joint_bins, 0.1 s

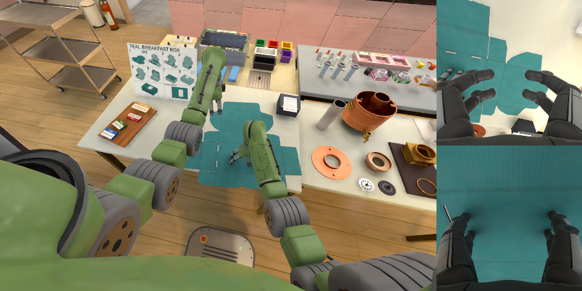R joints -21 -3 55 42 142 114 65, 505 -37 795, 1 0 -100, -15 99 0, 126, tips 19 -75 146, 18 74 146, -18 74 146, -18 -74 146. L joints -4 42 19 50 53 -140 -102, 668 159 965, 5 2 -100, 94 34 5, 46, tips 18 31 131, 18 -31 130, -18 -31 130, -18 31 130. Torso joints 722. Base. Camera 101 15 1554, 52 11 -85, 21 -98 0

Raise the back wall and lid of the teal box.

127 124 130 131 127 130 130 255 128 128 128 128 128 128 128 128 128 128 128 128 128 128 128 128 128 128 128 95 128 128 128 128 128 128 128 128 128 128 128 128 128 128 128 128
